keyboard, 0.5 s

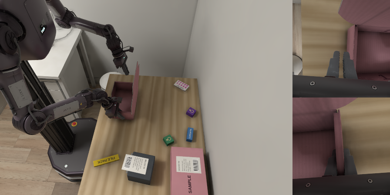R -136 988 647, 50 86 -5, -10 0 -100, 9. L -121 894 915, 31 93 -18, -14 -14 -98, 7. Base. Camera 1014, 0 78 62, 100 0 0

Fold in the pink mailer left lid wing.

R> d1 x4 L> d50 r6 w31 k9 e2 j14 x7
